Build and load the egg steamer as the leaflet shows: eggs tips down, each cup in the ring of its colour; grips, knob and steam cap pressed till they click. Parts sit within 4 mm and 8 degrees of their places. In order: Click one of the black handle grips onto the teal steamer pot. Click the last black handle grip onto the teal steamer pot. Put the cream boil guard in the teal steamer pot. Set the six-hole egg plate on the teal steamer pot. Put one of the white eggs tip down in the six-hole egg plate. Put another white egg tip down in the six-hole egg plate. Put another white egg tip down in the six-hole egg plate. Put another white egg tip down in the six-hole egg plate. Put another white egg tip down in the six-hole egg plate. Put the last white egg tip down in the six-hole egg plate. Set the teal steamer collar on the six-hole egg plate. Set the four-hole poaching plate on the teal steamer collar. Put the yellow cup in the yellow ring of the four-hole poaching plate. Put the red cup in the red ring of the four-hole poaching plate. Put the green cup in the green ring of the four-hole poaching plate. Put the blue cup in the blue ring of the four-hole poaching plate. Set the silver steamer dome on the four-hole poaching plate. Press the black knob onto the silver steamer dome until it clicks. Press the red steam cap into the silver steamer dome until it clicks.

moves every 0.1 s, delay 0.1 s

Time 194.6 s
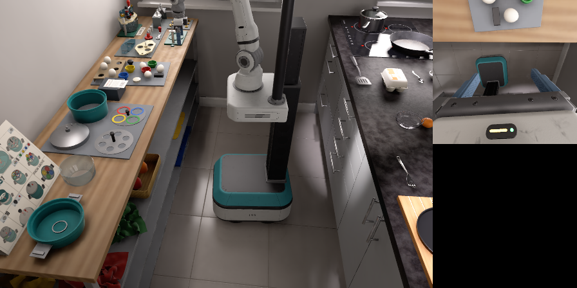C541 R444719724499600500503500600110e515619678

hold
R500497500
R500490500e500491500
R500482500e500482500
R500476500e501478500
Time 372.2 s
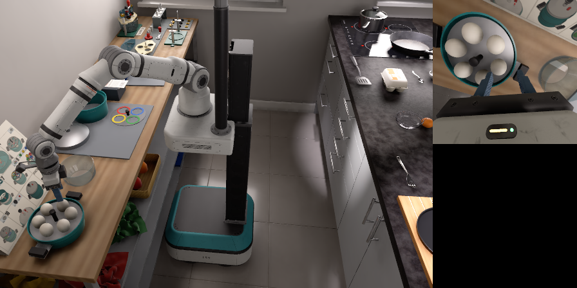C541 R349748472498600497467502594042e409646531

R491492561499500499500
R492493564
R491494565499500499500
R491495565
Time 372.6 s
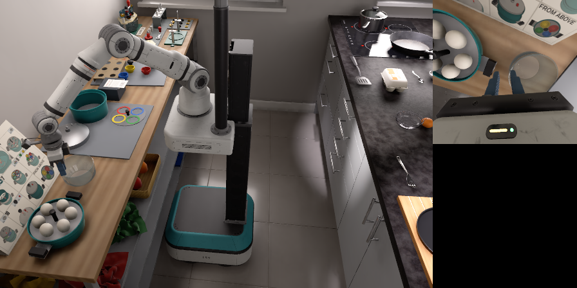C541 R345745499499600495467504594023e408634546

R491496566499500499500
R491497565
R491497565499501499500
R491497565
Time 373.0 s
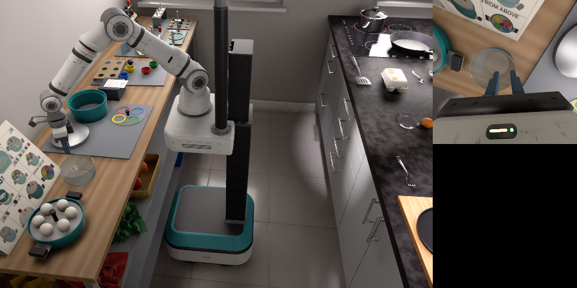C541 R341744524500600493467506594023e407628558

R491497565499500499500
R491498564499500499500
R490498564
R490498564499500499500
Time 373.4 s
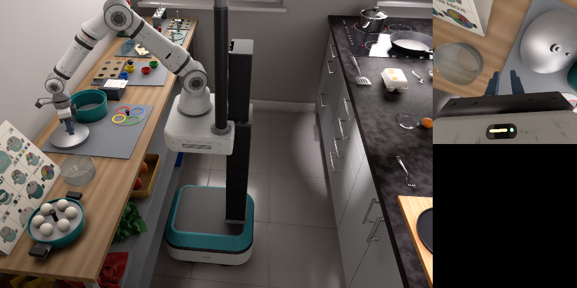C541 R337743553502600491468509594023e405624573

R491499565
R491500565499501499500
R491500565
R490499565499500499500
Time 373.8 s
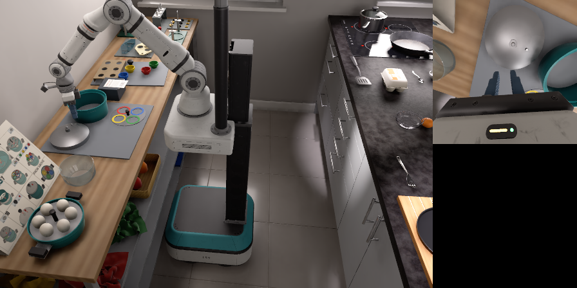C541 R332742585503599489469511594023e402625591

R490500565
R490501564
R490501564499501500500
R491502565499501499500
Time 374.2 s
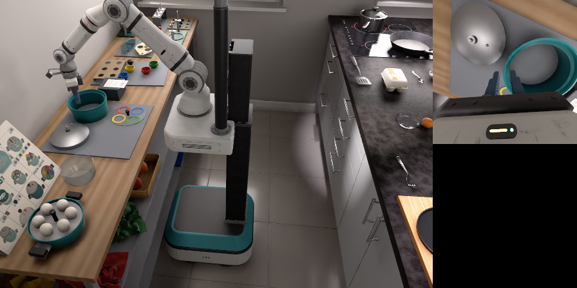C541 R328742610504599488468513594023e400628601

R491503565
R490504563499500500500
R491506558499500500500
R493509550
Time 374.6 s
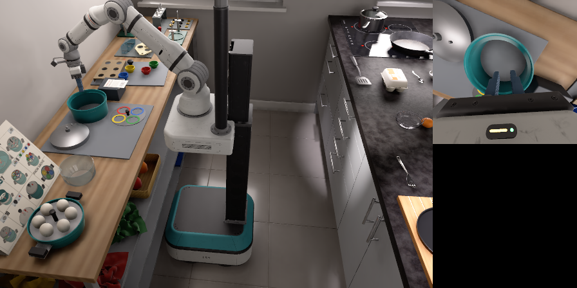C541 R323744641504599485469515594023e395639620

R495512533
R497512517
R499508507
R500503502500500500500
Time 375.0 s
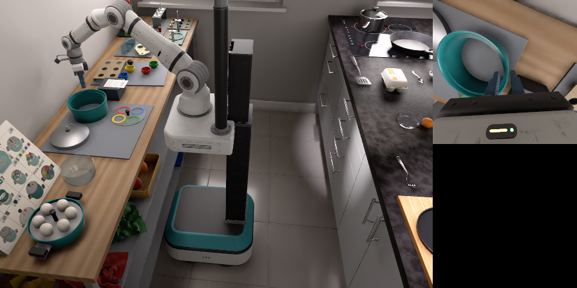C541 R322749651505599485469515594023e393645625

hold
hold
hold
R502509498
R503520497
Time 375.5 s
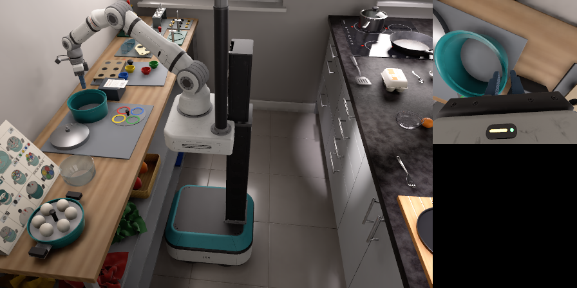C541 R322751651505599485469515594023e392646626

R503529495
R502532495
R502529495
R501522497
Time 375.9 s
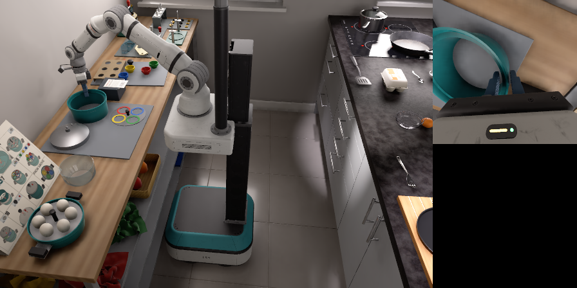C541 R323764649505599485469515594023e389651626

R501511498
hold
hold
hold
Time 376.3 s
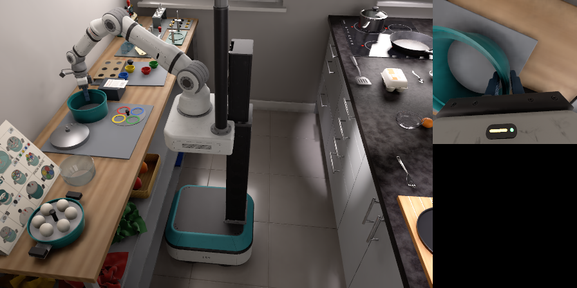C541 R323766648505599485469515594023e388653626

R500500501500500500477
hold
hold
hold
hold
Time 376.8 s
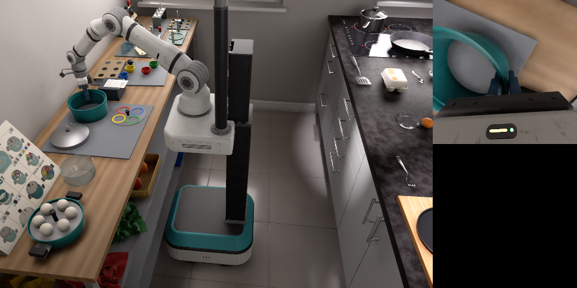C541 R323767649505599485469515594013e388653626

hold
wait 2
R500500499500500500538
hold
hold
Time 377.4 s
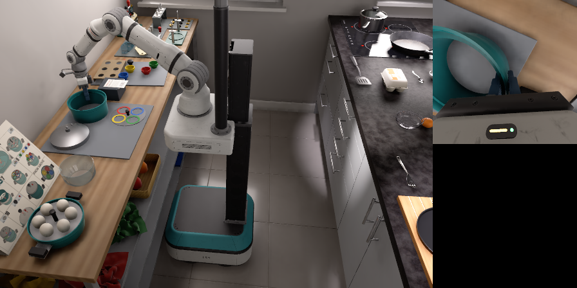C541 R323767649504599486469515594016e388653626

hold
hold
hold
hold
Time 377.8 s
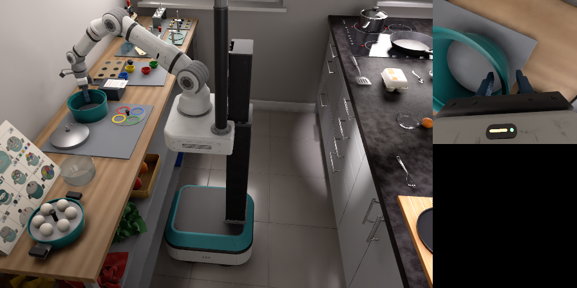C541 R323767648505599486469515594051e388653626

hold
R500494501
R500483503
R500470501
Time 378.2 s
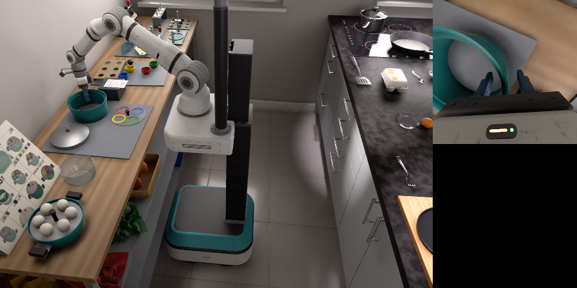C541 R323765649505599486469515594051e389652626

R499458495
R501461478500501500500
R505475455500502501500
R507487440500503501500
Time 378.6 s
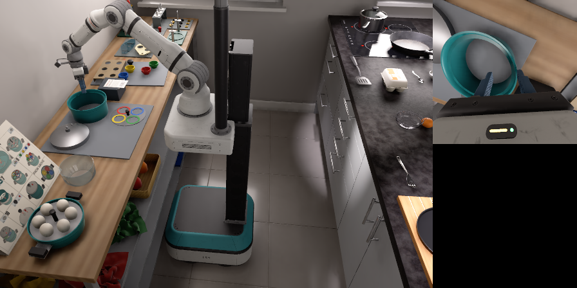C541 R323749642504599486470515594051e393643622

R508492435501503502500
R508494435501503502500
R508495436500503502500
R507496436500503502500
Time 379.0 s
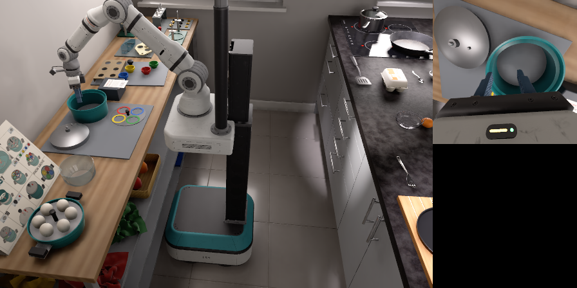C541 R327746611500599487475513596051e399630604

R507496436501504502500
R507496435501504502500
R508497435500504502500
R508497436500504503500
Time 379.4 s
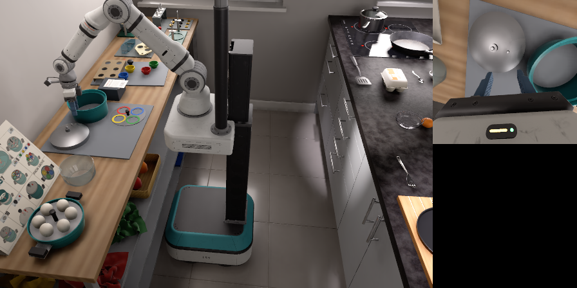C541 R330745582496599489480510597051e403625589

R507497436501504503500
R507497436501504502500
R507498436500504502500
R507498436500504503500
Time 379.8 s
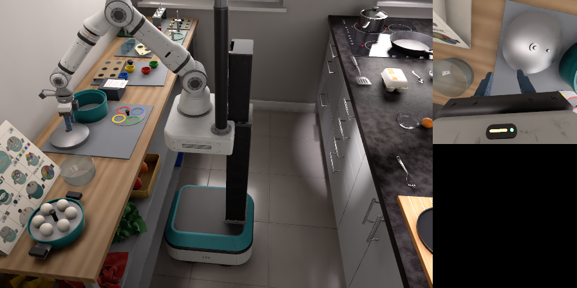C541 R333744557492599491485508599051e406623579

R507498436501504503500
R507499436501504502500
R507499436501504502500
R507499436501504503500
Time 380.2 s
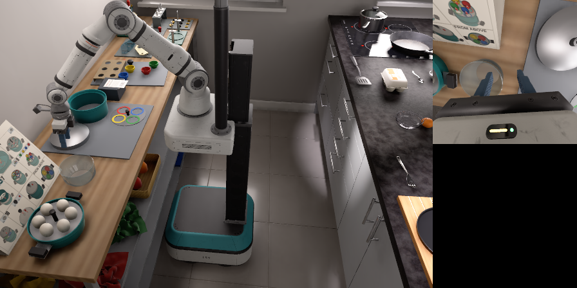C541 R337743529488599493491506599051e408624564

R507499436501504503500
R507499436501504502500
R507499436501504502500
R507500435501504503500
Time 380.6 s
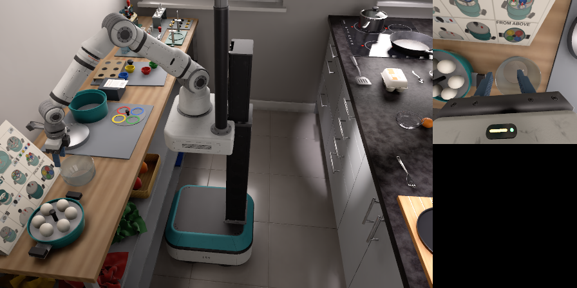C541 R340743501484599496497504600051e410629549

R508501435501503503500
R507501436500503502500
R507502436500504502500
R507503436501503502500
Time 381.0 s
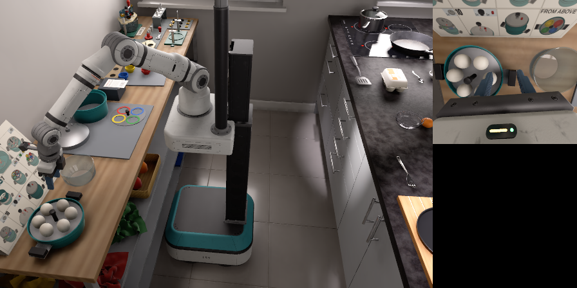C541 R344743469480598499504502600051e412643530

R507504435501503502500
R506505439501503502500
R505506445
R503509458500501501500
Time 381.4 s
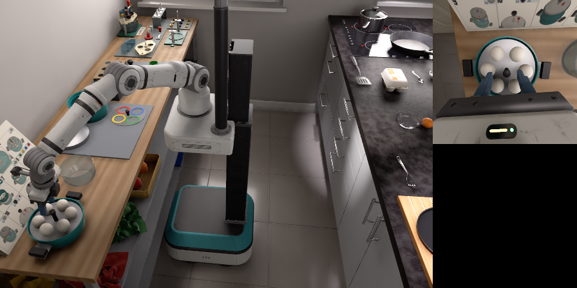C541 R347745445478598502507499600051e413659517

R500512474499501501500
R499509487499501501500
R499503495
hold
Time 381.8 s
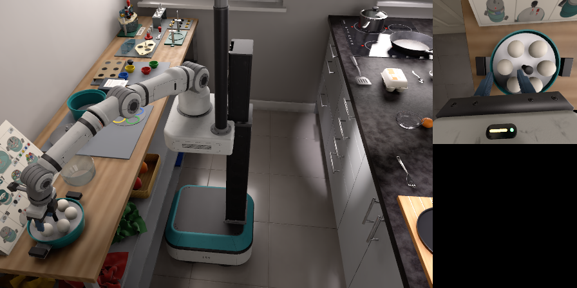C541 R348749435478597502509500600051e413678509

hold
hold
hold
R500500500
R500502501
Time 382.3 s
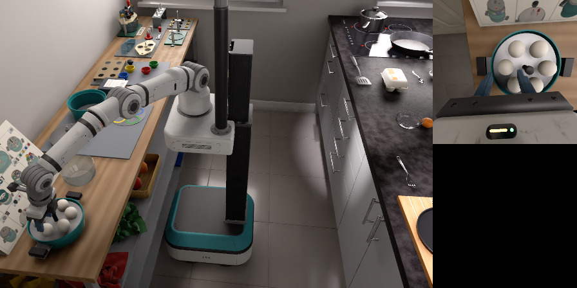C541 R347749435478597502509500600051e413678509

R499505501
R498505500
R499505500
R499505500
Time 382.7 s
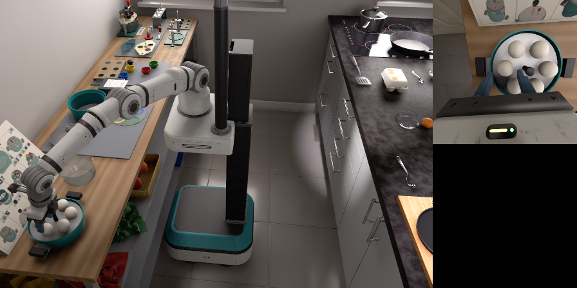C541 R347751435478597502509500600051e413679509

R499506501
R499506501
R499506501
R499505500
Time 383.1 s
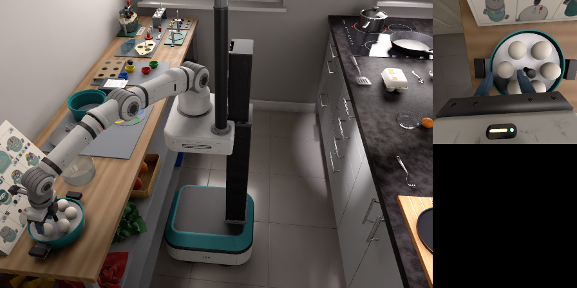C541 R346753435478597502509500600051e412680509

R499505500
R500505500
R499505501
R499505501
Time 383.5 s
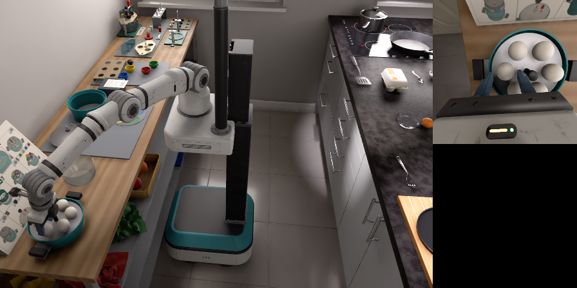C541 R346756436478597502509500600051e412682509

R499506500
R499506500
R499505500
R499505500
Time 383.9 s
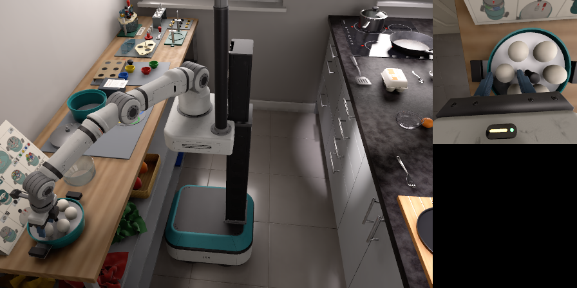C541 R346758436478597502509500600051e412684509

R499505500
R499505500
R499505500
hold
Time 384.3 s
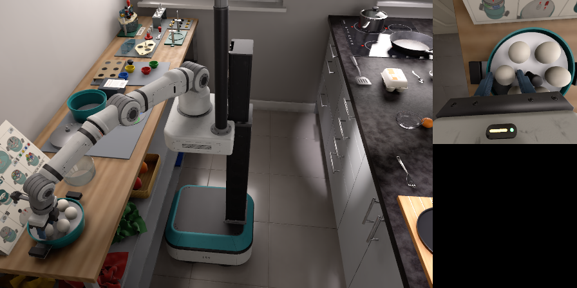C541 R345760436478597502509500600051e411685509

hold
R500500500
hold
R500500500500500500488
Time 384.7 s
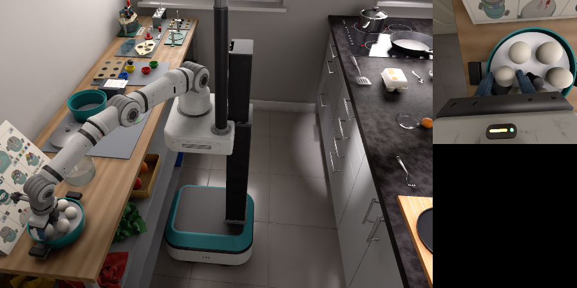C541 R345761436477597502509500600051e411686509

hold
hold
hold
hold
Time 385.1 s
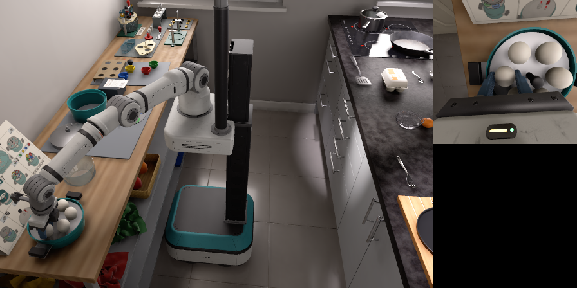C541 R345761436477597502509500600042e411686509

hold
R500499500501500502500
R500499500502500504500
R500499500502500506500
R501499500503500507500
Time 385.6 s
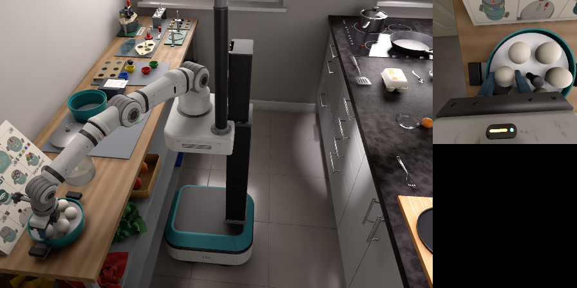C541 R345761436474596504509499600042e412686508

R501498500503499508500
R500499500503499509500
R500500500503500507500
R500501500502500505500
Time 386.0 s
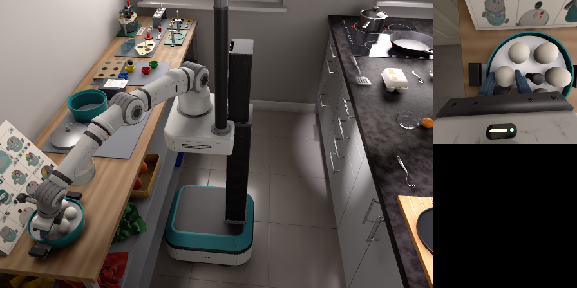C541 R345761436461592508509495599042e416683506

hold
hold
R501500500500500500509
hold
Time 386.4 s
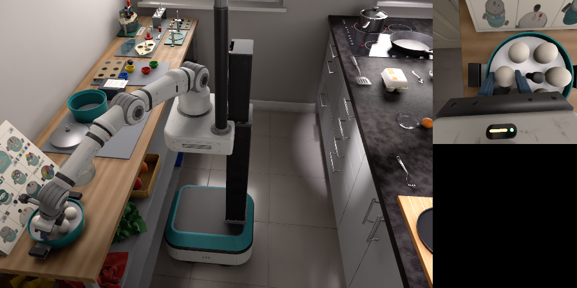C541 R345761436459591509509494599042e416682506

hold
hold
R500498500
R502491500
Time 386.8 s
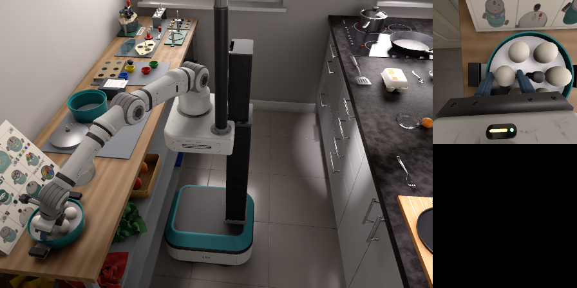C541 R345761436459591509509494599051e417682506

R504483500
R505478499
R505480499
R503488499
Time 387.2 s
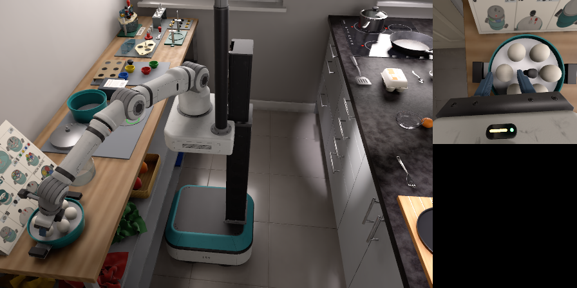C541 R347753435459591509509494599051e418676507

hold
hold
hold
R500489503500500500472
R499478508
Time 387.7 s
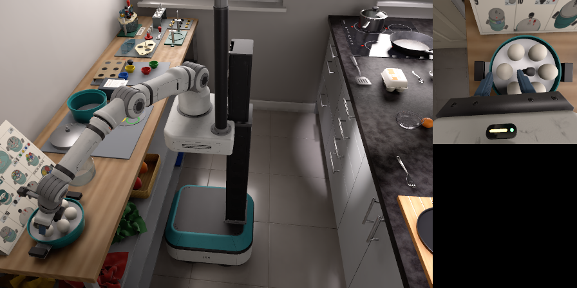C541 R347752435459591509509494599051e418676507

R497470522500499499500
R496469538499498498500
R494472551498498497500
R494479559499498497500
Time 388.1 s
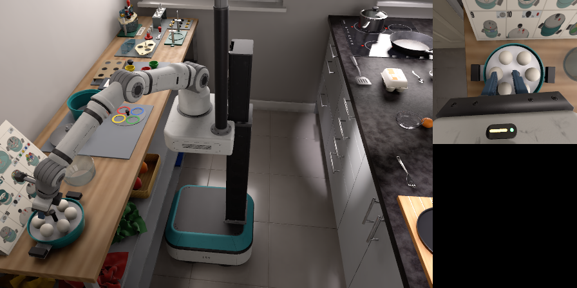C541 R346741444460591508507495600028e418659514

R494487562499497497500
R494491562499497496500
R494493563499497496500
R493495563499497496500
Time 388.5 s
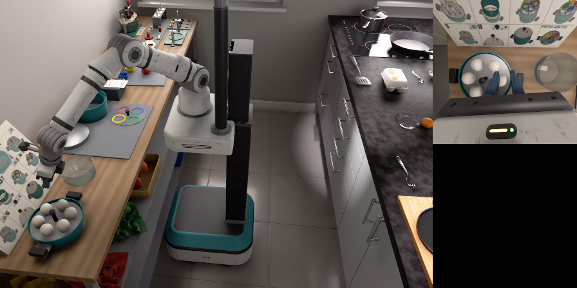C541 R342734474465593503502498600023e418633535

R494497563498497496500
R493498563498496496500
R493500563499496496500
R494501563499496495500
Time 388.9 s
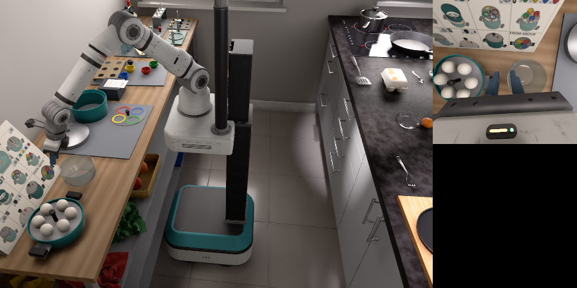C541 R340733498469595499497500600023e418625548

R494501563499496495500
R494501563499497496500
R494502562499497496500
R494503562499496495500
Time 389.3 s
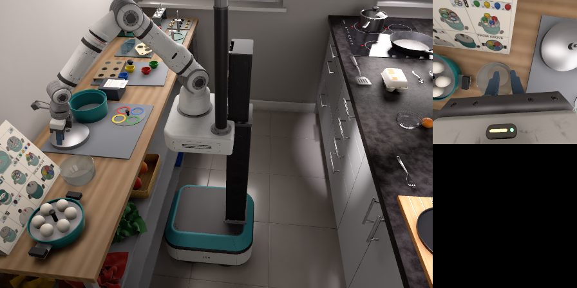C541 R336733526475597495491503600023e416619563

R493503562499495495500
R493504563499496495500
R493504562499496496500
R494504562499496496500
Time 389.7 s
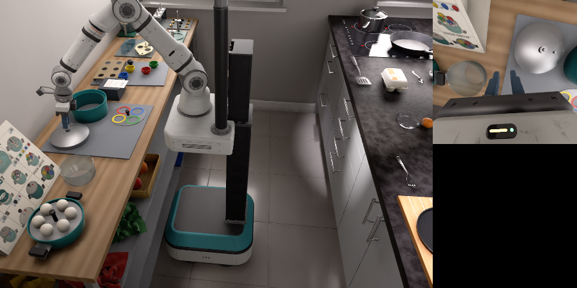C541 R333735553483598491486506599023e413618576

R494505563499496496500
R493505563499496495500
R493505562499496495500
R494506562500496496500
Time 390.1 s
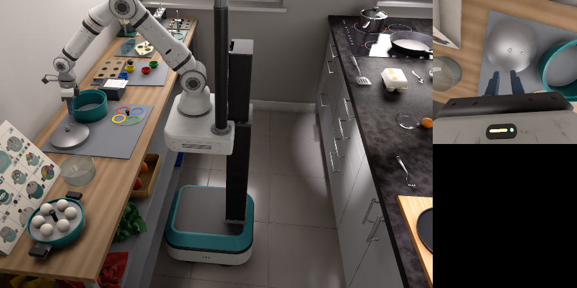C541 R330737584491599488479510597023e407621592

R494506562500496496500
R493506563499497496500
R493507563499497496500
R493508563500497497500
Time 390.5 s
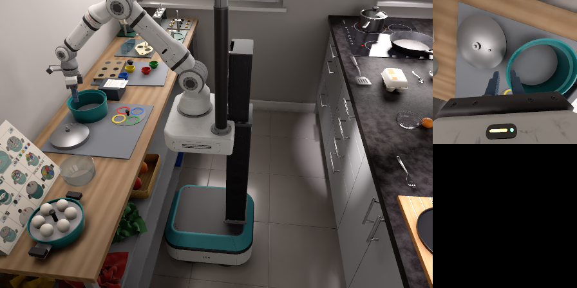C541 R327739609497599486475513596023e403626603

R493508562500497497500
R493509561500497497500
R494510555500498497500
R495511547501498498500
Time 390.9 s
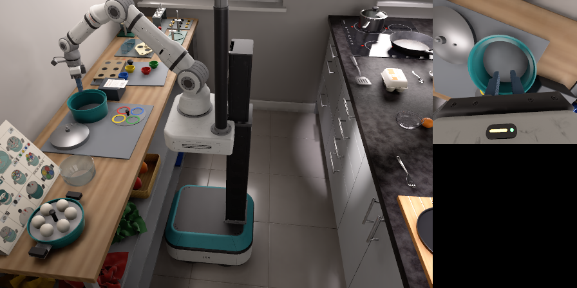C541 R324743636502599485471515595023e397636617

R497512531501499499500
R498513517
R500508506500500500500
R500502501
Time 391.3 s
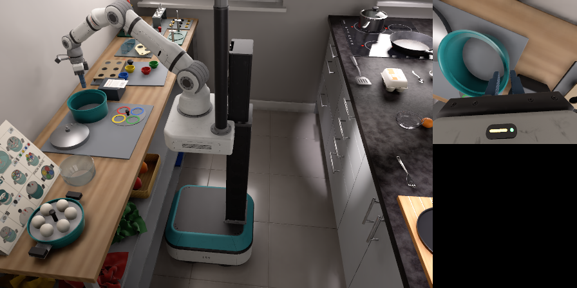C541 R322748651505599485470515594023e393645625

hold
hold
hold
hold
R501510498
